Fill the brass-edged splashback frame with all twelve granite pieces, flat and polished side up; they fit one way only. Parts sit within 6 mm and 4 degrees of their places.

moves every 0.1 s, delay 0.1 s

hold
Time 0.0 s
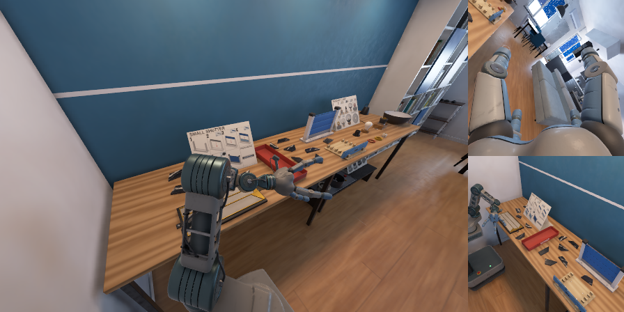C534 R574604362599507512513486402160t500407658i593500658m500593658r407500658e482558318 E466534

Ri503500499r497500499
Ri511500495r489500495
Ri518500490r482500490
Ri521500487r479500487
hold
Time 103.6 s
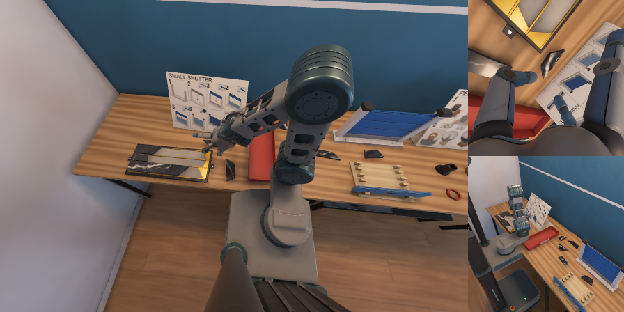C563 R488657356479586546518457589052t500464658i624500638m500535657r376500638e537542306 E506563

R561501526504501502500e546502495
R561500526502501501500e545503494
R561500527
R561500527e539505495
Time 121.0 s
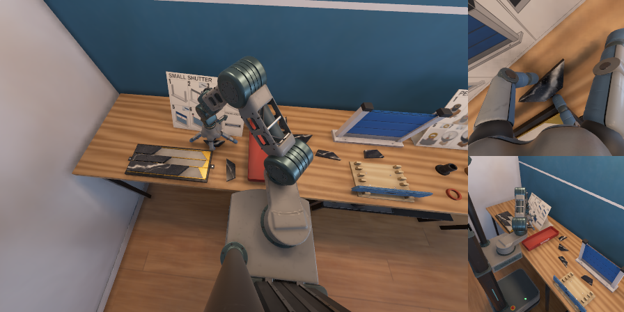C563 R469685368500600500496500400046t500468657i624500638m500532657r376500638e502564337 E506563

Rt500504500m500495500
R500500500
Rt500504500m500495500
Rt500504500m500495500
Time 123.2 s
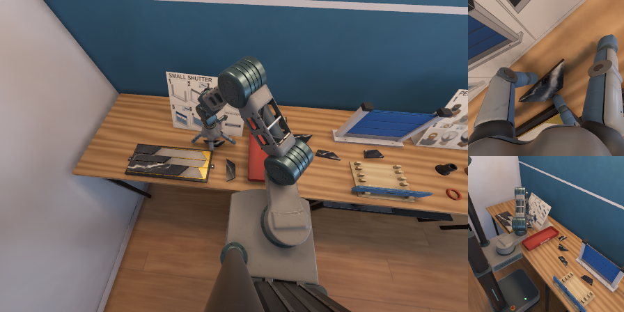C563 R469685368500600500496500400049t500466657i617500644m500534657r382500642e502564337 E506563

Ri505500495r497500498
Rr498500499
Rr499500499
Rr499500499
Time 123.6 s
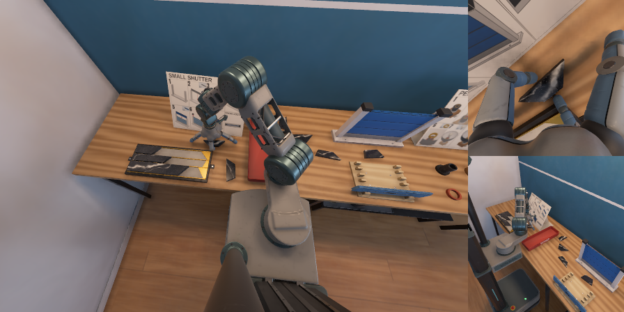C563 R469685368500600500496500400050t500465657i623500638m500535657r377500639e502564337 E506563

hold
R499500500i501500500
R497500501t500499500
R494500501t500502500i498500502m500495499r501500501
R492500502500501500500i499500500m500498500r500500499
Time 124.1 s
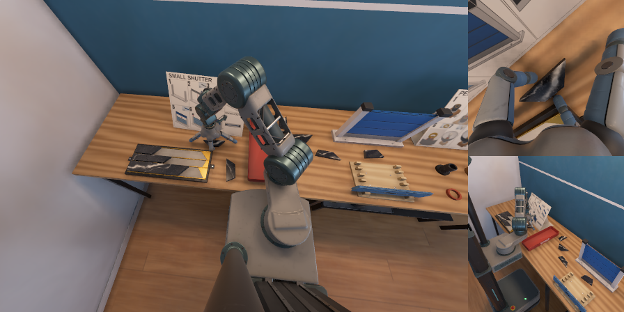C563 R467685368500600500496500400049t500465657i624500638m500534657r376500638e502564337 E506563

R493500501i499500501m500496499r501500500
R496500501t500501501i501500499m500501501r499500499
R498499501t500501500i500500501m500497499r500500501
Ri501500499m500501501r499500500
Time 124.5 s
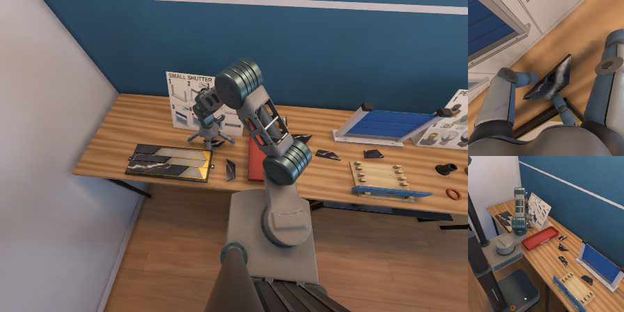C563 R465685369500600500495500400045t500467657i623500639m500532657r376500638e500565337 E506563

hold
Rt500504501m500496501
Rm500495500
Rt500504500m500494500
Rt500506500m500500499
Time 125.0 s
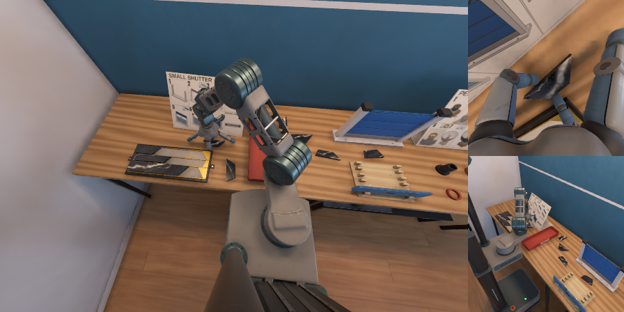C563 R465685369500600500495500400038t500471658i624500638m500529658r376500638e500565337 E506563

Rt500506500
Rt500503499i499500501m500494498r501500501
Rt500503497i497500503m500486495r503500503
Rt500505496i493500506m500482493r507500506
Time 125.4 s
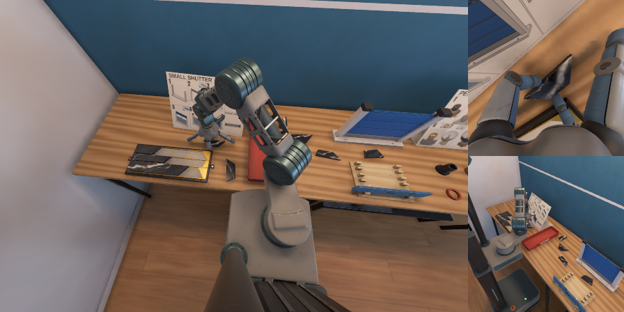C563 R465685369500600500495500400036t500474658i624500638m500529658r376500638e500565337 E506563

Rt500507497i493500506m500486495r507500506
Rt500508497i493500505r507500505
Ri493500505m500488496r507500505
Ri493500505r507500505
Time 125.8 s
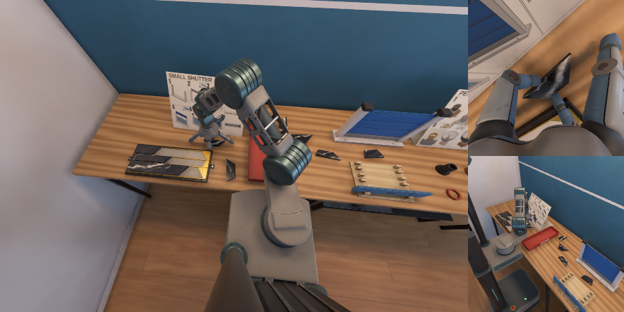C563 R465685369500600500495500400034t500473657i616500645m500526657r384500645e500565337 E506563

Ri493500505m500488495r507500505
Ri493500505r507500505
R500498500i493500504r507500504
R500496500i494500504r506500503
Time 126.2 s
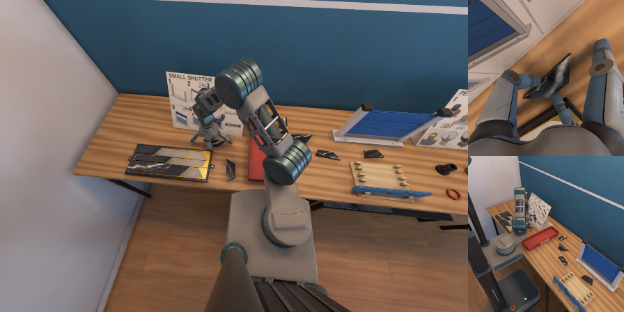C563 R465685369500600500495500400034t500473657i607500651m500526657r393500651e500565337 E506563

R500489499
R500480499500501500500i496500502r505500502
R498470498501504501500i499500500r505500503
R496463497502509503500
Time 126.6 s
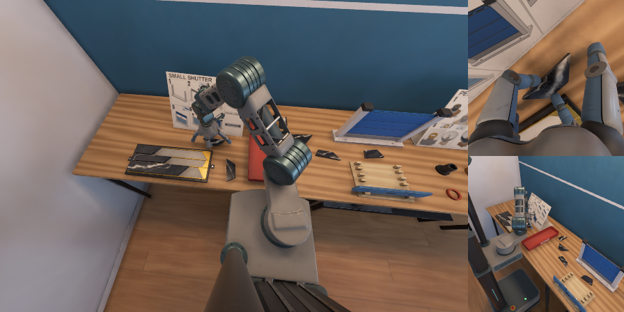C563 R465679369499600500494500400034t500473657i602500654m500526657r399500654e503560334 E506563

R493460494503517507500i498500501r503500501
R490460492504524511500
R486466489504530516500
R484475488504534520500
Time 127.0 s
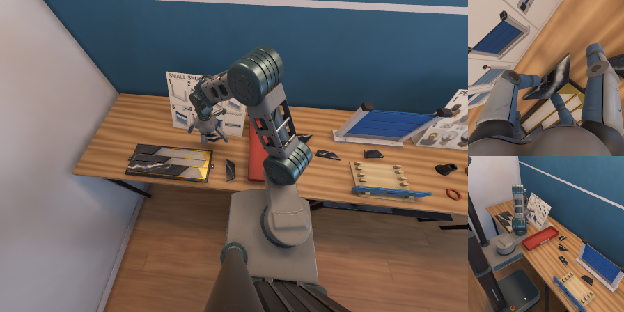C563 R461662366488599508466503406034t500473657i600500655m500526657r403500656e513550324 E506563

R484485487502536523500
R484492487499536524500
R484497487496534524500
R483500487494533522500
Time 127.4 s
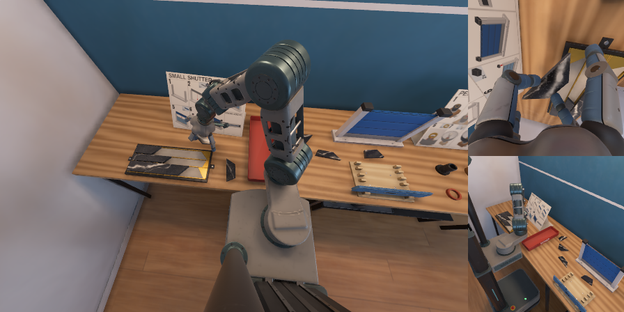C563 R453656361463590523425485436034t500473657i600500655m500526657r403500656e518545317 E506563

R483500488490533520500
R482500488487532517500
R482500488484531514500
R482500488482530512500
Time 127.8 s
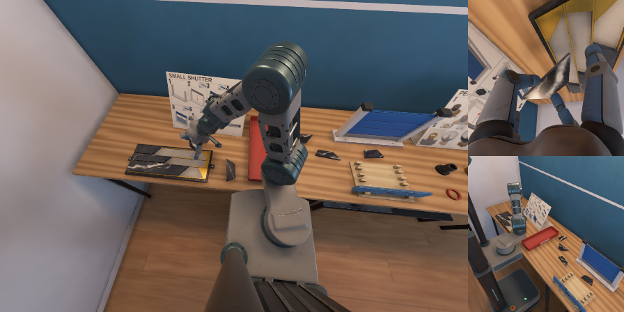C563 R446656356452582530412456481034t500473657i599500655m500526657r403500656e513545314 E506563

R482499488481530511500
R482499489480531509500
R482499489478531505500
R481499489475531501500
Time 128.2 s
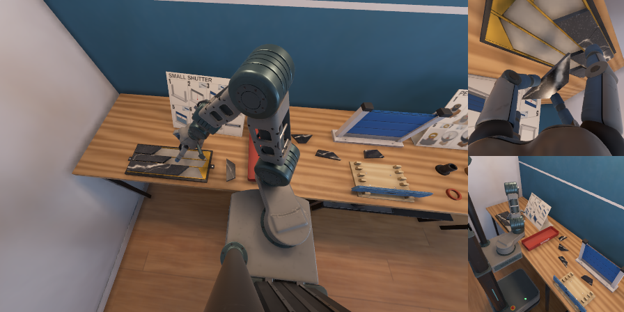C563 R438656351454584528423446534034t500473657i599500655m500526657r403500656e507545311 E506563

R481499489473532497500
R481500490471533492500
R480503490471534488500
R480508491472534485500
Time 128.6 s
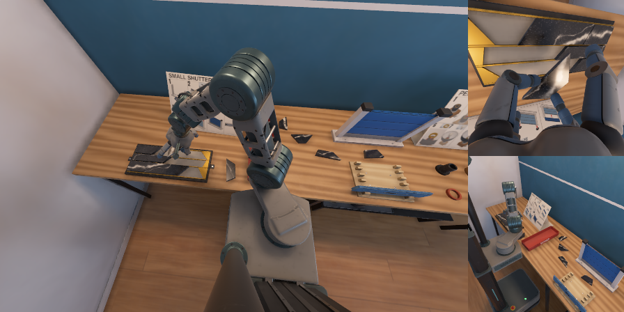C563 R430657346470595510450475583034t500473657i599500655m500526657r403500656e495548314 E506563

R481516490475533483500
R483522491479531483500
R486526493485526486500
R490527495490520490500
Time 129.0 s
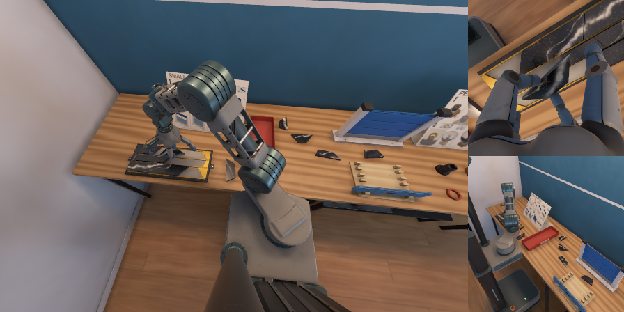C563 R423664342493599485493514599034t500473657i599500655m500526657r403500656e477561322 E506563

R494523496495512494500
R497517498498506497500
R499510499
R500505501
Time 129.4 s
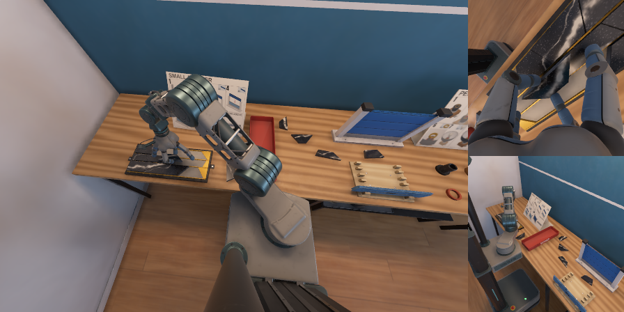C563 R421673340499598479511521597034t500473657i599500655m500526657r403500656e471568325 E506563

hold
hold
hold
hold
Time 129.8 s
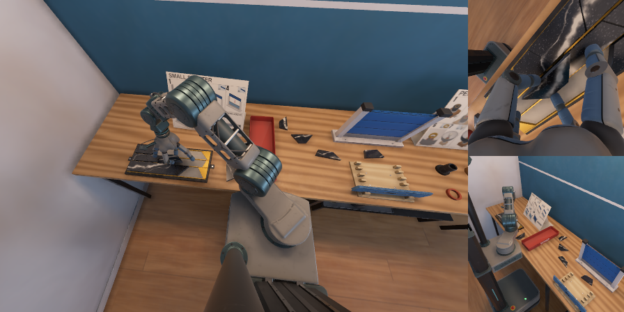C563 R421674340499598479511521597034t500473657i599500655m500526657r403500656e471568325 E506563

hold
hold
R500499500499501500500
hold
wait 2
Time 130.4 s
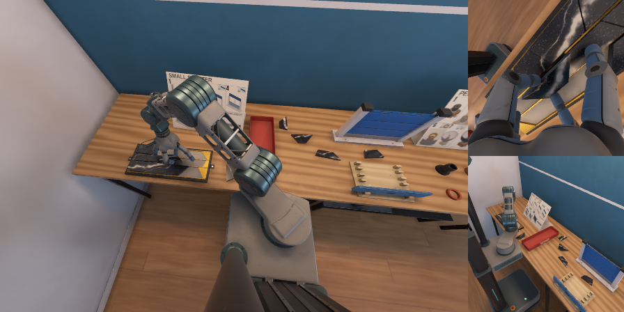C563 R421674340499598478511522597034t500473657i599500655m500526657r403500656e471568325 E506563

R502500500501500500500t500506498i499500500m500490496
R503500501501501500500m500491496
R503500502501501500500t500505498m500492497r498500500
R502501503501501500500i502500499m500493497r497500499
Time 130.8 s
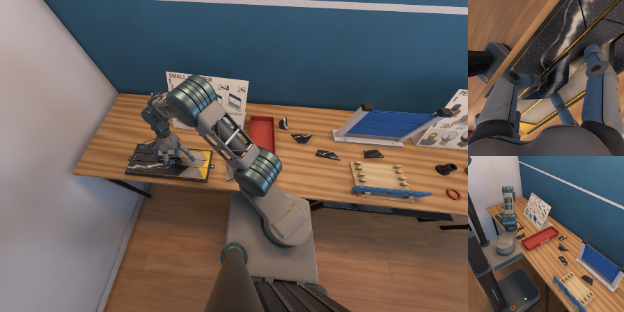C563 R421674341498598479512521597035t500473657i598500655m500527657r403500656e472568325 E506563

R501504501t500504498i504500498r496500498
R501507500t500504499i505500498m500493498r495500497
R501509500i505500497m500493498r495500497
R500509500i504500498m500494498r495500498
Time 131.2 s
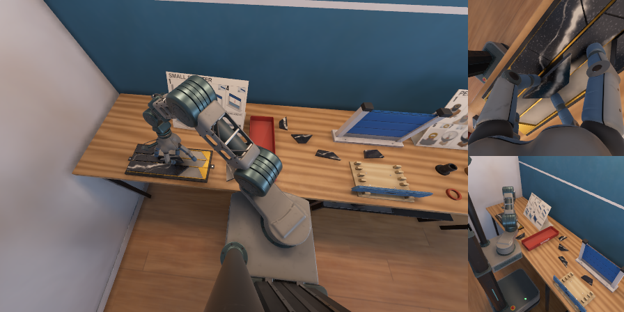C563 R422677341498598480513520597035t500473658i603500653m500527658r397500653e471569325 E506563

R500506500i503500498r496500498
R499503500i503500498
R499502502t500504498m500495498r498500499
R498502503i502500499r498500499
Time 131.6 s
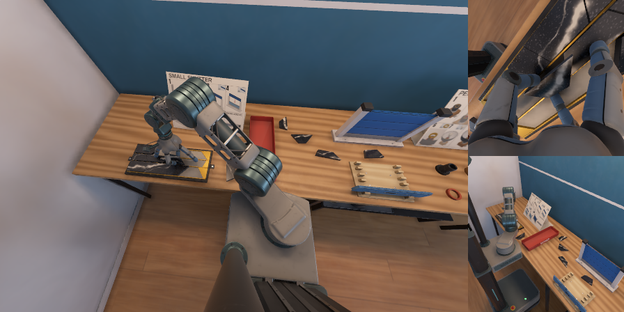C563 R421679341498598480513520597035t500472658i607500651m500526657r393500651e470570326 E506563

R498501503
Rt500504499m500497499
Rt500501500i499500500m500499500
Rt500499500m500501500r501500500
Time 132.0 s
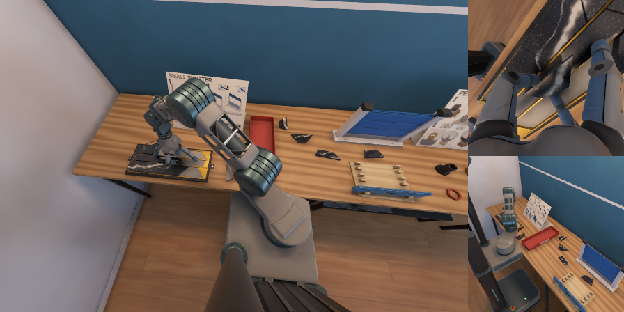C563 R421679342498598480513520597036t500471658i608500650m500526657r392500650e470571326 E506563

Rt500497500m500503500
Rt500496500m500505500
R500500500
hold
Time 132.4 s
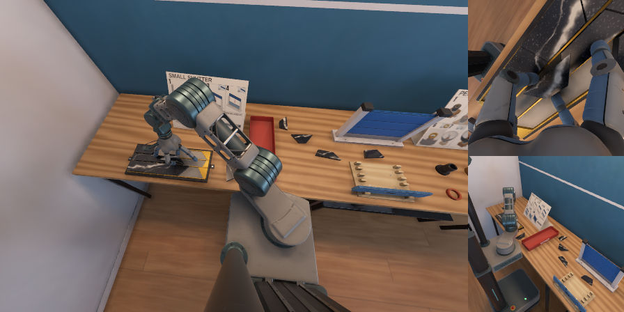C563 R421679342498598480513520597044t500467658i607500650m500530657r393500650e470571326 E506563

Ri504500498r496500498
Rm500501500
hold
hold
R500500500501500500500
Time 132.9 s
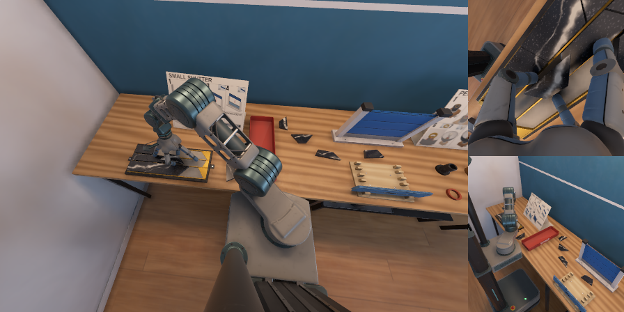C563 R421679342498598480513520597046t500466658i611500648m500532657r389500648e470571326 E506563

R499499500502500501500
R498498499505501502500t500501500
R496497498508501503500i502500499r498500499
R494496497512501504500t500501499i502500498r498500498
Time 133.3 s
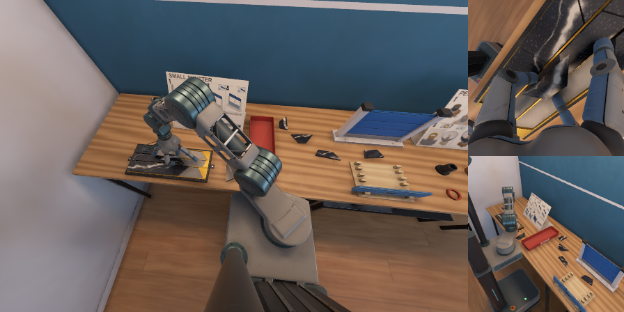C563 R420679342496599486513514598046t500467658i612500648m500532657r388500648e470568323 E506563

R492496497514501505500i503500498r497500498
R493497497513501505500i504500497r497500497
R495498498511501505500i506500496m500501500r495500496
R497499499507501503500i505500496r495500496
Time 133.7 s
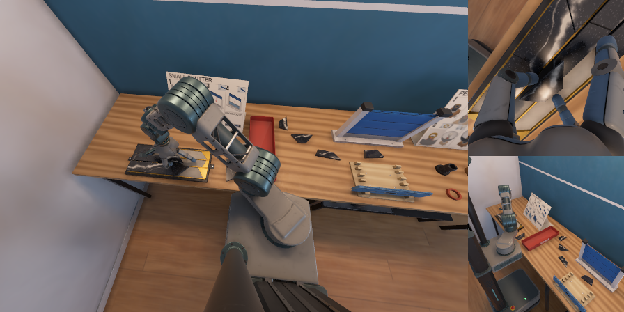C563 R417677341488599505514497599045t500468657i616500645m500532657r384500645e471562315 E506563

R498501499503500501500t500499501r496500497
hold
R500501500501500500500
Rt500504501i505500496m500496500r496500496
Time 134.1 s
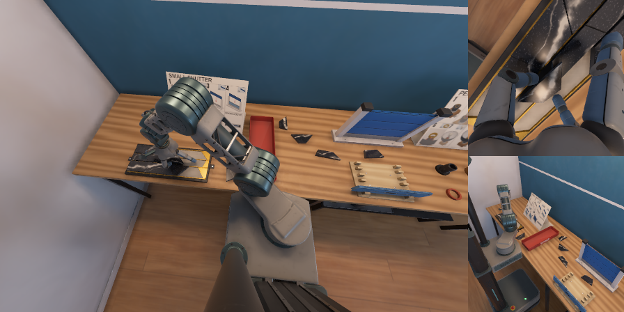C563 R416677341487599507514494599046t500468657i620500642m500533657r380500642e470562314 E506563

hold
Rt500505500m500496500
Rt500506499m500499500
Rt500506499m500501500r499500499
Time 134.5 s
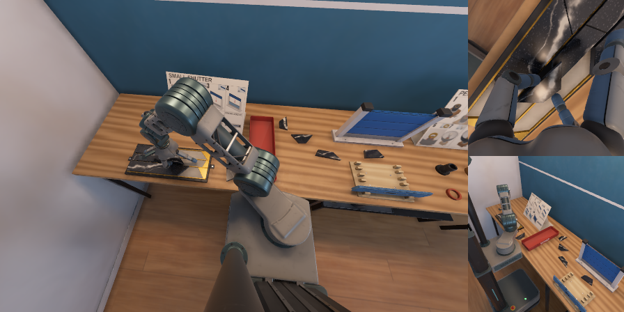C563 R417678341487599508514494599037t500473658i624500638m500529657r377500639e471562314 E506563

Rt500503499m500496499
Rt500504498i497500502m500489496r502500502
Rt500506497i493500506m500485494r507500506
Rm500487495r507500506
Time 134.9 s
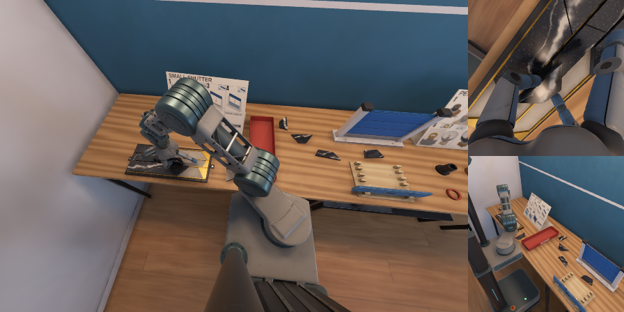C563 R417678341487599508515494599034t500475657i621500641m500528657r379500641e470562314 E506563

Rt500507497i493500505r507500505
Ri493500505r507500505
Ri493500505r507500505
Ri493500505r507500505
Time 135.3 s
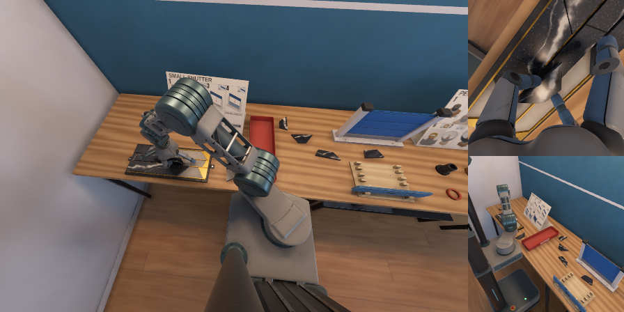C563 R417678341487599508514494599034t500475657i613500647m500528657r387500647e470562314 E506563

Ri493500505r507500505
R500499500i493500504r507500504
R500498500i493500504r506500503
R500496500499500500500
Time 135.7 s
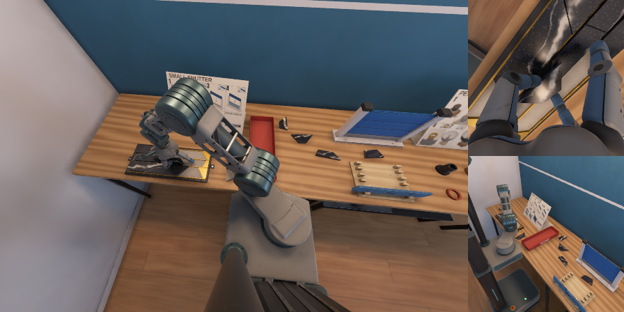C563 R416677341487599508514494599034t500475657i604500653m500528657r396500653e470562314 E506563

R501494500497500500500i494500503r505500503
R502493500494499498500r506500503
R503493500490498497500
R502495499486498496500
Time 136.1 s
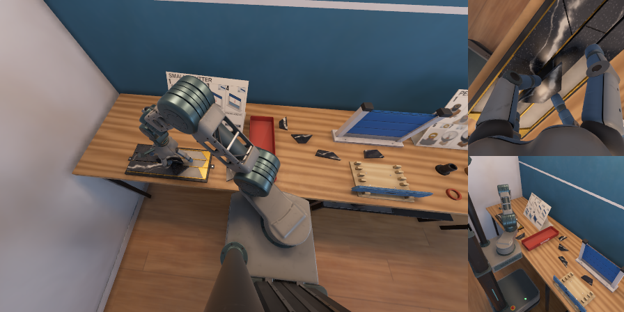C563 R417675341490599499513502599034t500475657i599500655m500528657r402500656e472562317 E506563

R503497500483498496500
R504499500484498496500
R504499501487498497500
R503499500491498498500
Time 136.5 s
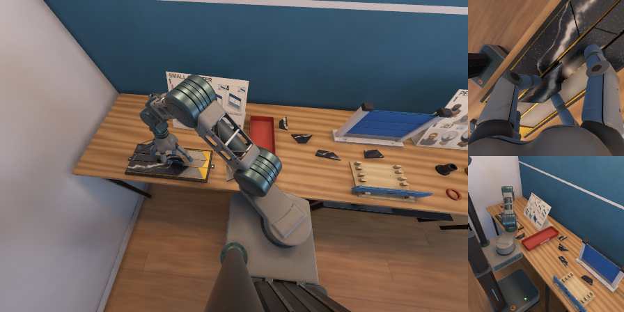C563 R419674340496597477511523597034t500475657i599500655m500528657r403500656e471569325 E506563

hold
hold
hold
R500500500499500500500
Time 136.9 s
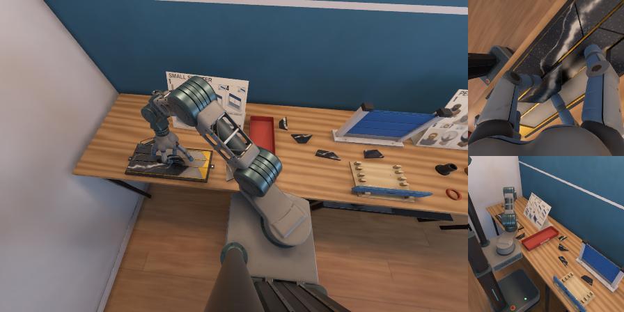C563 R419674340497596474510526596034t500475657i599500655m500528657r403500656e471570327 E506563

hold
hold
hold
R501500500t500506498i499500501m500490497
R501502500500499500500t500505498m500491497
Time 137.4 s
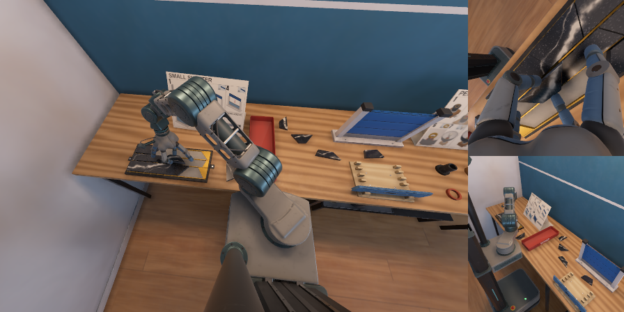C563 R419674340497596473510527596034t500475657i598500656m500528657r403500656e471571328 E506563

R501505500t500504498i500500499m500492497r499500499
R500507500501499500500t500503499i502500499m500495498r497500498
R500509501i504500498r495500498
R500509500t500500502i526500483m500502503r474500483
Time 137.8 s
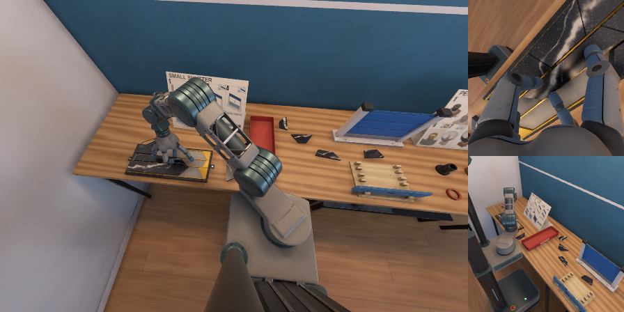C563 R419677340497596474509527596022t500479655i600500655m500521654r400500655e470572328 E506563

R500507500t500500502
R500506499t500502502m500503504
R499506499t500504501m500503504
R498505499t500505500m500503504
